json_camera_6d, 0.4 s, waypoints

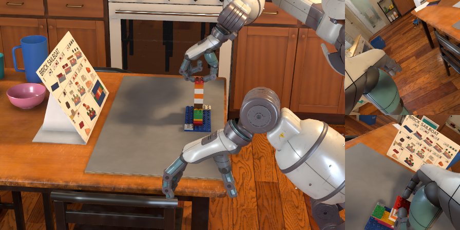R 93 -118 1974, 2 92 38, -100 -1 8, 14, tips 24 34 134, 26 80 135, 9 56 79. L 67 173 1294, -1 89 45, 100 4 -5, 119, tips 21 13 152, 30 -130 154, 6 -130 154. Base. Camera 969, 1 -89 -45
{"right": {"position": [0.093, -0.118, 1.974], "rotation": [-0.083, 0.382, -0.920, -0.996, -0.012, 0.085], "gripper": 0.014, "thumb": [0.024, 0.034, 0.134], "index": [0.026, 0.080, 0.135], "middle": [0.009, 0.056, 0.079]}, "left": {"position": [0.067, 0.173, 1.294], "rotation": [0.059, -0.452, 0.890, 0.998, 0.037, -0.048], "gripper": 0.119, "thumb": [0.021, 0.013, 0.152], "index": [0.030, -0.130, 0.154], "middle": [0.006, -0.130, 0.154]}, "base": [0.000, 0.000, 0.000]}

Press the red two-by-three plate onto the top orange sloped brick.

{"right": {"position": [0.092, -0.116, 1.972], "rotation": [-0.074, 0.383, -0.921, -0.997, -0.008, 0.077], "gripper": 0.000, "thumb": [0.025, 0.041, 0.131], "index": [0.027, 0.073, 0.133], "middle": [0.009, 0.056, 0.079]}, "left": {"position": [0.067, 0.173, 1.294], "rotation": [0.058, -0.452, 0.890, 0.998, 0.036, -0.047], "gripper": 0.119, "thumb": [0.021, 0.013, 0.152], "index": [0.030, -0.130, 0.154], "middle": [0.006, -0.130, 0.154]}, "base": [0.000, 0.000, 0.000]}
